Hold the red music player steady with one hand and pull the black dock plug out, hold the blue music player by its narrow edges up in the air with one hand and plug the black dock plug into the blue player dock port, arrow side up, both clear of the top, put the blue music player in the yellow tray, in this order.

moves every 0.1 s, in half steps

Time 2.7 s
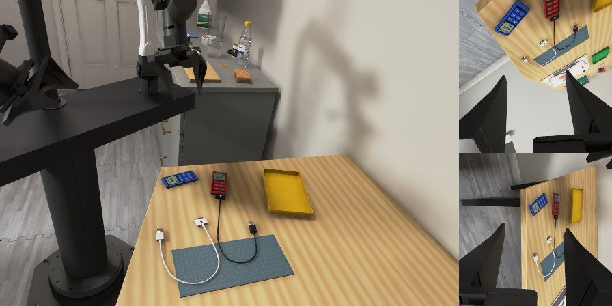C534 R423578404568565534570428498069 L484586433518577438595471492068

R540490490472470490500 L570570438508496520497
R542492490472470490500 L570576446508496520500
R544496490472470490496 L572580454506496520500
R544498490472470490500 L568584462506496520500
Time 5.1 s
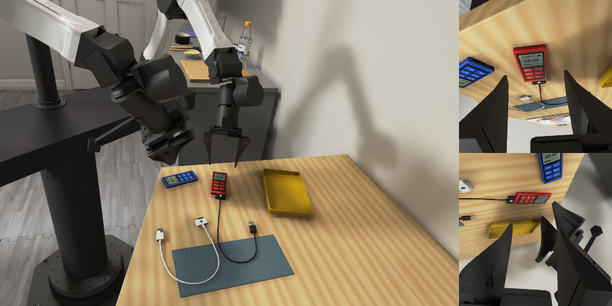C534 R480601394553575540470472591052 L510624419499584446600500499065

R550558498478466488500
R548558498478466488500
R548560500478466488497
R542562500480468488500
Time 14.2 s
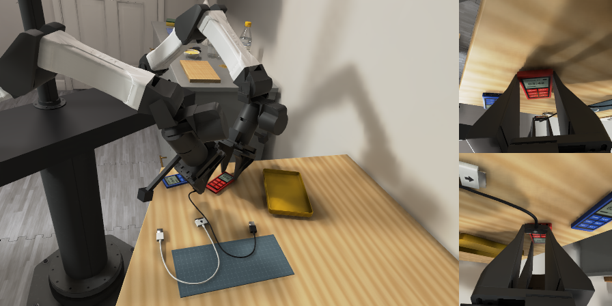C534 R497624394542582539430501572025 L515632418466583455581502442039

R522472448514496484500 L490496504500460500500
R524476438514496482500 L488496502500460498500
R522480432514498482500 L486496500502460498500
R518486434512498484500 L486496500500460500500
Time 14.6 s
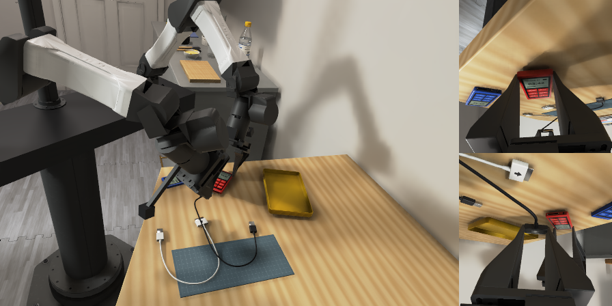C534 R502618382550573547430503571025 L513631419480583448595503468039

R514486440510498484500 L488500500500460500500
R510486448508498486500 L488502500500462500500
R506494468506498490500 L488506498498466500500
R504498486 L490508498498472500517
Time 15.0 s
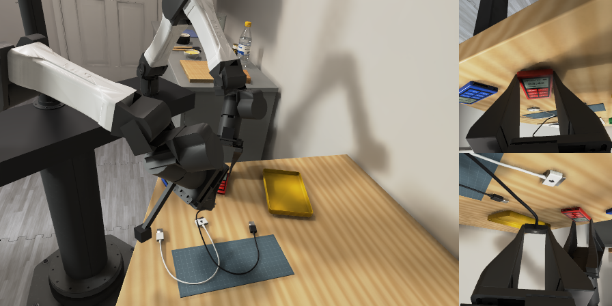C534 R504616373556566551430505571025 L510632420492583445600503491039

L496504498498482498500
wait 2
L506502498
L506498498
L506490498500498498500
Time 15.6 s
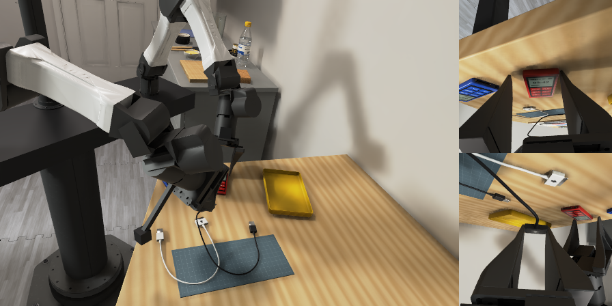C534 R504616372556565551430505571025 L508632420496583444600504499056

L504482498502496498500
L502474500502494500500
L496472500506488504500
L488476500508484508500
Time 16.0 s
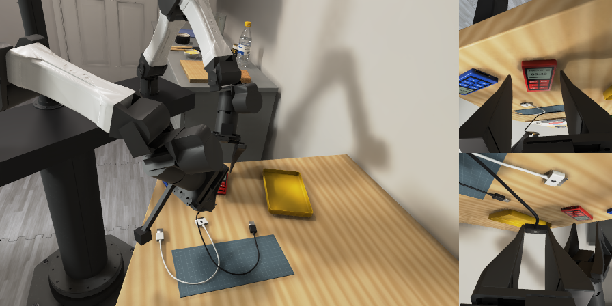C534 R504616372556565551430505571025 L508629419497584445600505502056

L482484498512476512500
L476492498514470516500
L472498496516466516500
L470504496518466516500
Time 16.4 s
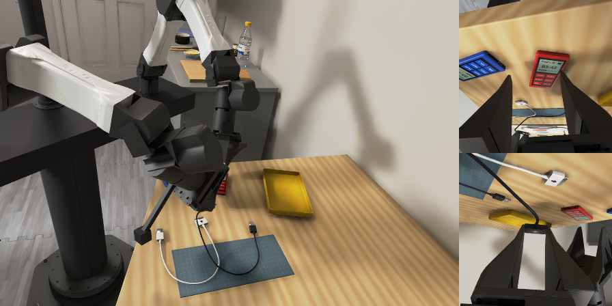C534 R504616372556565551430505571025 L504626419498588452597513520056

L470506496520464516500
L470504496518464514500
L470504494518462514500
L470502494518462512503
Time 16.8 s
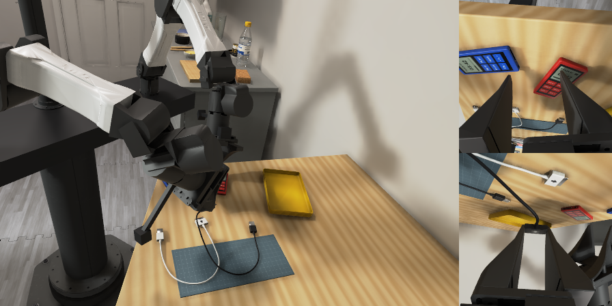C534 R504616372556565551430505571025 L499627418500593462588518543056

L472502494518462510500
L472502496518462508500
L472502494518460508500
L472500494518460506500
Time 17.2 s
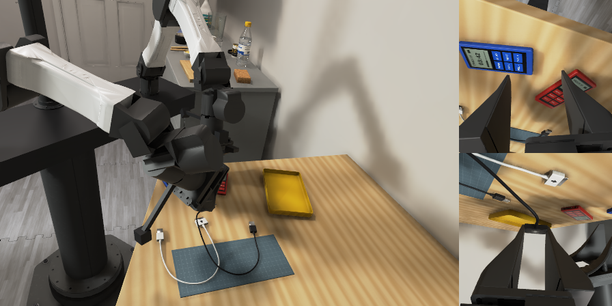C534 R504616372556565551430505571025 L494627416502596473574517565059

L472500492516460504500
L474500492516460502500
L474500490516460500500
L474502492516460500500
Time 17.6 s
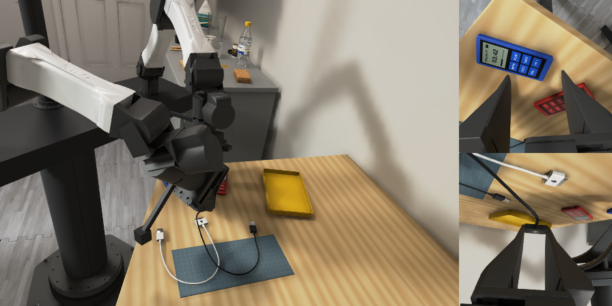C534 R504616372556565551430505571025 L489627414506598484555510583059

L476502492514460498500
L478500492514460496500
L478500492514460494500
L480500492512460492500
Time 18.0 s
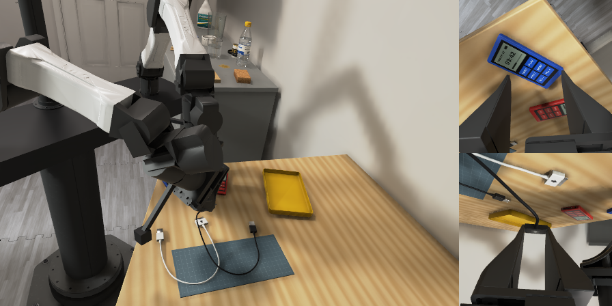C534 R504616372556565551430505571025 L484627413511599495531501595059

L482500492512460492500
L482500490512460490503
L482500490510460488500
L484500492508460486500
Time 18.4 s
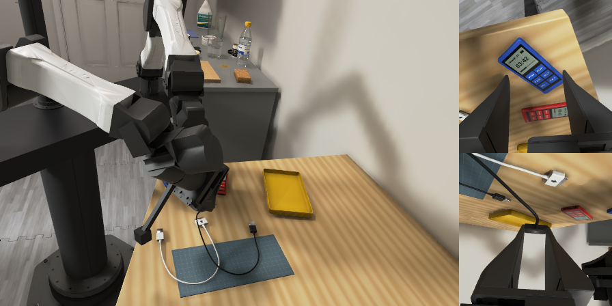C534 R504616372556565551430505571025 L481626411518598505506494600062

L486500492508460484500
L488498490508462482500
L490496490506462480500
L490496492504462480500
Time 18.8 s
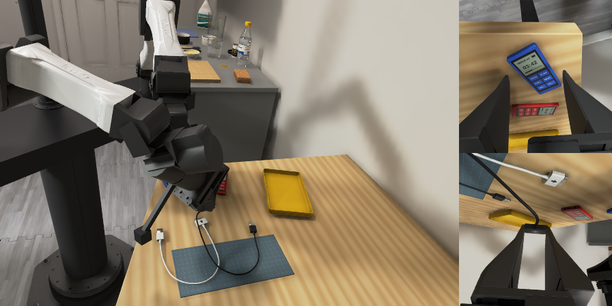C534 R504616372556565551430505571025 L478626409525596514483490598062

L492496492502464478500
L492496492502466478500
L494498492502468478500
L496498494500470478500
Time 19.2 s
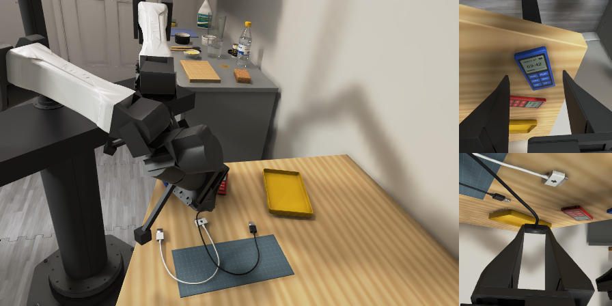C534 R504616372556565551430505571025 L476625407534591522458494590062

L498502496498476482500
L498504496498482486500
hold
L502502500
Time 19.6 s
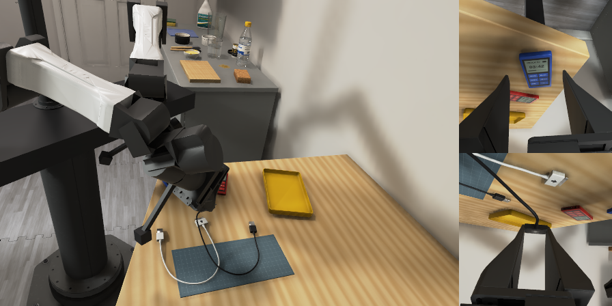C534 R504616372556565551430505571025 L476625406540588526447499585062

hold
hold
L502506502502498498500
L502512504504498498500
L502520504504496498500
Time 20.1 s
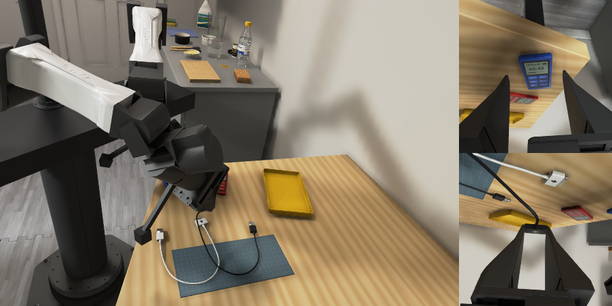C534 R504616372556565551430505571025 L476627406540588527446499584062

L500524502504496498494
L502526502
L502526500502498498496
L502522500
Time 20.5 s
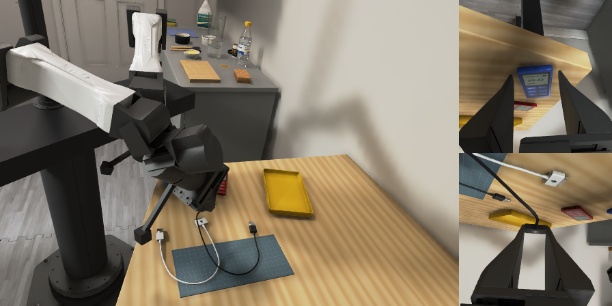C534 R504616372556565551430505571025 L476631407540587529445497583052

L502518500
hold
hold
L500508498
L500508498500500500460
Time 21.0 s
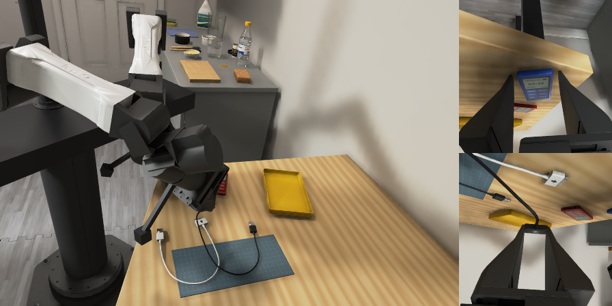C534 R504616372556565551430505571025 L476632407540587529445498583052

L500508498498500500460
L500508500500500500460
L498508502500500502490
L498508500500500502490
L498508500500500502490
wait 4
L496504500
L498496500
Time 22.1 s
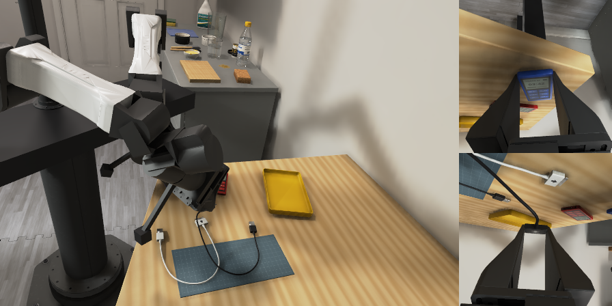C534 R504616372556565551430505571025 L476632406541587528445499584039

L500488502502502502500
L500478500500506502500
L502472500500514502500
L506468502500522502500
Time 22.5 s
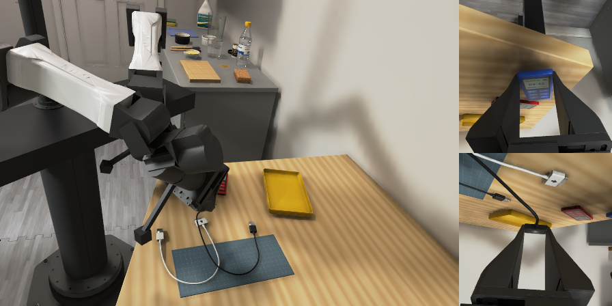C534 R504616372556565551430505571025 L476629406541587527448498585039

L512472502502532500500
L518478504502538498500
L522480504502540496500
L522482506502540494500
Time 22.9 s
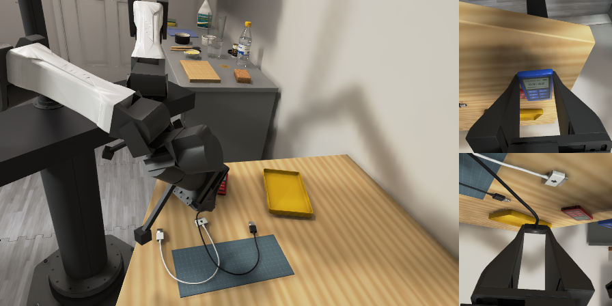C534 R504616372556565551430505571025 L479625407546587518468497595039

L522482508502542494500
L524484508504542494500
L524486508504542494500
L522488506504540494500
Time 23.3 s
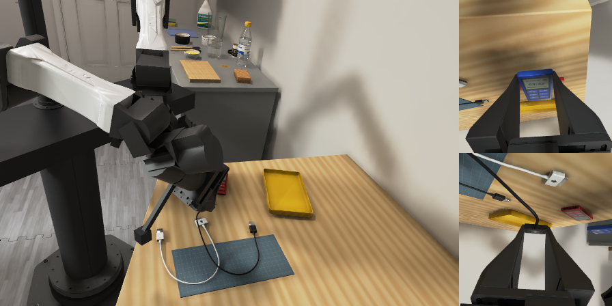C534 R504616372556565551430505571025 L482623408551586507494496600039

L520488506502542496500
L522488504502542496500
L522488504502542496500
L520488504502542494500
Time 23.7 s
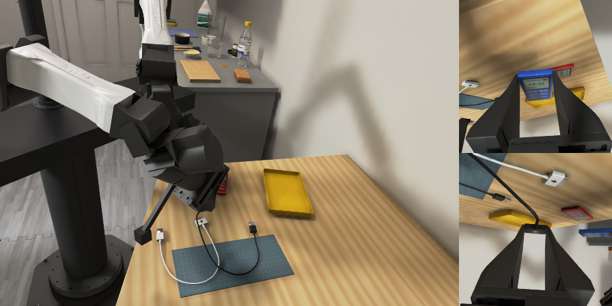C534 R504616372556565551430505571025 L486621409553584494521494598039

L520490504502542494500
L520490504502540496500
L520490504502542496500
L518492504502542496500
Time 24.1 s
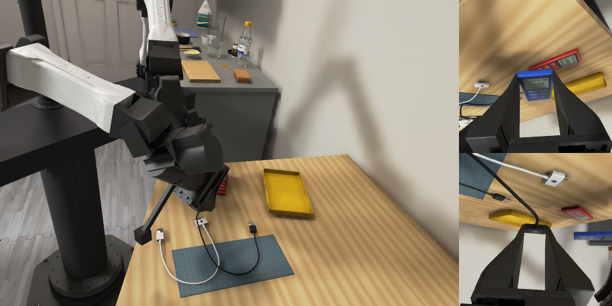C534 R504616372556565551430505571025 L490620411552583482546491589039

L518492504502542498500
L518492504502542498500
L518490502500542496500
L520490502500542494500
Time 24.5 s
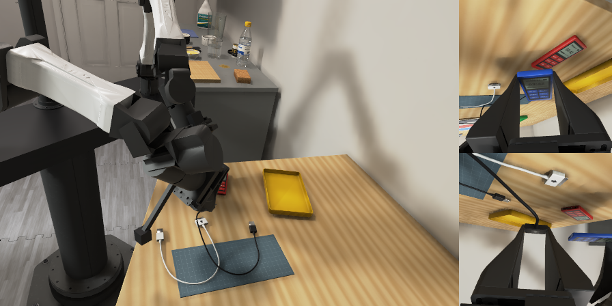C534 R504616372556565551430505571025 L493619412547583470567488573039

L520490502500542494500
L520490502500542494500
L518490504502542496500
L518490504502542496500
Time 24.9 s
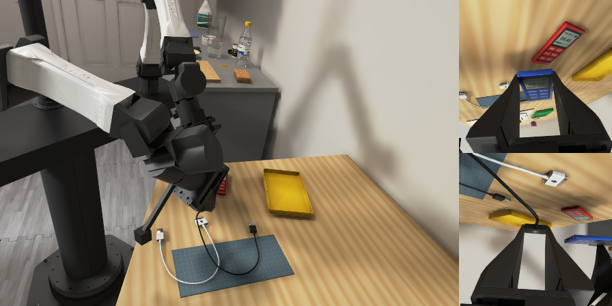C534 R504616372556565551430505571025 L496618413539582460584485552039

L518490502502542496500
R502502504498496498500 L520490502502542496500
R500500510496494498500 L520490502500542496500
R498498518494492498500 L520490502500542496500
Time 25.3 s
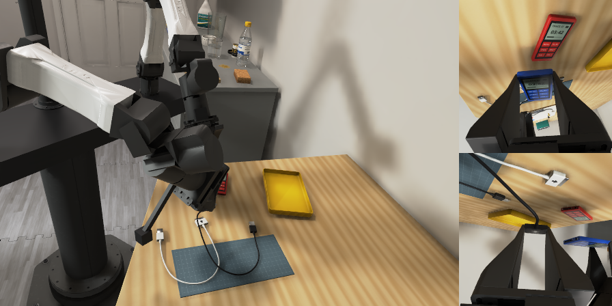C534 R504616372556565551429506570025 L499617414530583453594483531039

R494498528490490498500 L518492502500542494500
R494492536486488496500 L518490502500542494500
R494490540482484494500 L516490504502542496500
R492490544482482494500 L516490506502542496500
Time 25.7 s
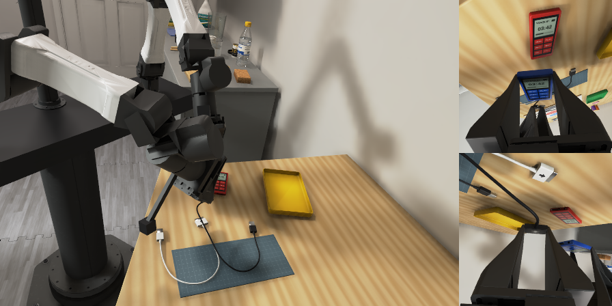C534 R503615378553568551425511565025 L502616415519583447598480504039

R488490546480482494500 L516494506504542496500
R486488546480482492500 L516496506504540498500
R486488544480482492500 L516496506502540498500
R486490542482482492500 L514494506500538498500
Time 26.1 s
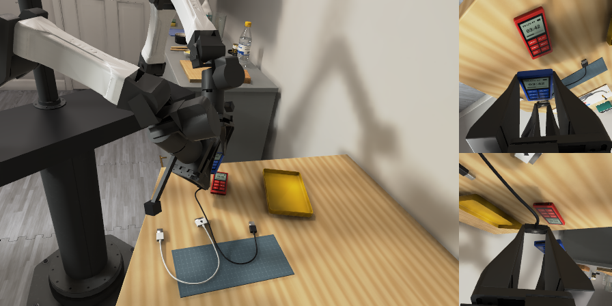C534 R500614387549572548418520553025 L505614416507584446595479478039

R486492536484484494500 L512494504498534498500
R488492530486486494500 L508496502498530498500
R494492518
L502498500
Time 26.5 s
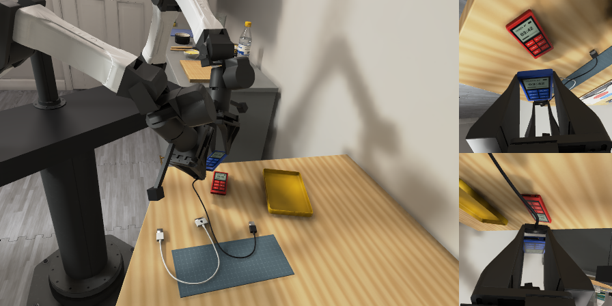C534 R497613394547575546414527543025 L507614417496584445588477458039

R502496502498498498500 L500498498498504500500
L500500498
hold
hold
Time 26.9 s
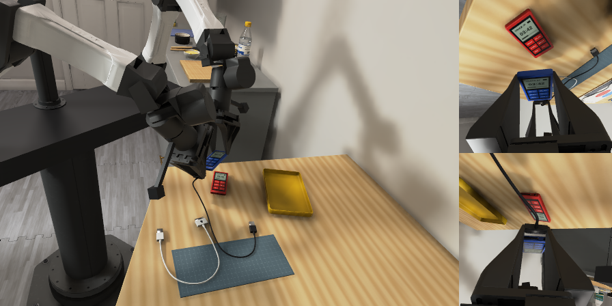C534 R497613394547575546414527542025 L508613417496583445587477458039

R504494500498498498500 L498500498
hold
R506494502500498498500
R508498504500498498500
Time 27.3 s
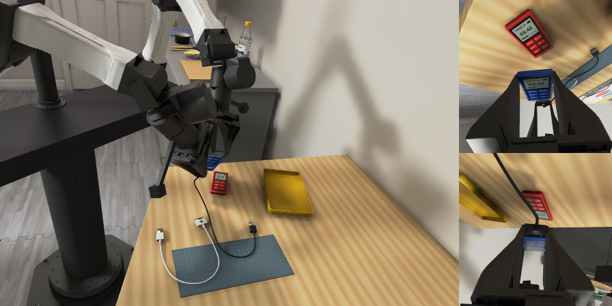C534 R498612395547575546414529542025 L508613417496583445587477458039

R508498506500496498500
R506498508
hold
hold
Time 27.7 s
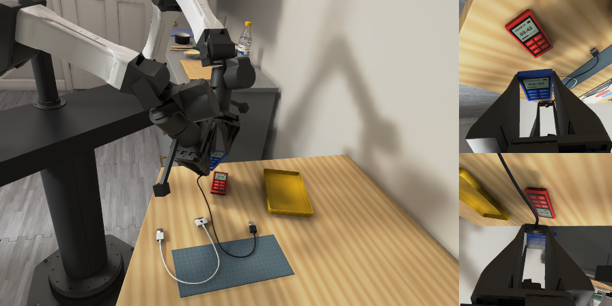C534 R499611395548574547414530541025 L508613417496583445587477458039

R500502502502498500500
hold
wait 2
R500504504
R500506504500498502500
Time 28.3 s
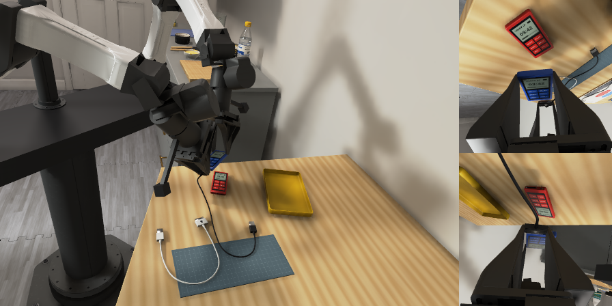C534 R499611395547574547413529540025 L508613417496583445587477458039

R498508504
R498508506502498502500
hold
hold
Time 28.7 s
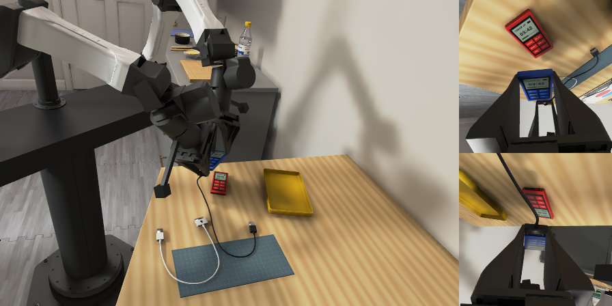C534 R499612396546574548413528540025 L508613417496583445587477458039

hold
R500502504
R500502506
R502502510
R502502510
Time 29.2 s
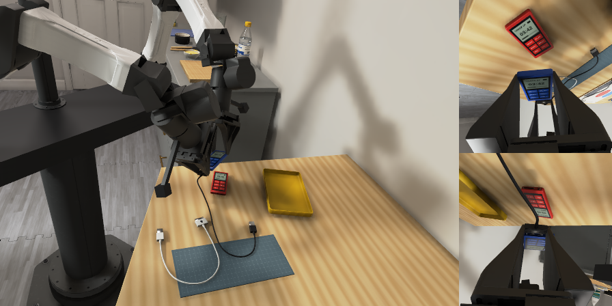C534 R499613397546574548413528540025 L508613417496583445587477458039

R502502510
R502502510502502502500
hold
hold
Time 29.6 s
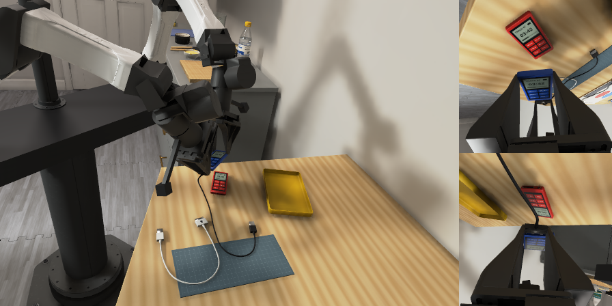C534 R500613398546575548413528541025 L508614418496584445588477458039

R502500506
hold
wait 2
R506492520506494496500 L494492482492506502500
R512484534512490492500 L488486468484510504500
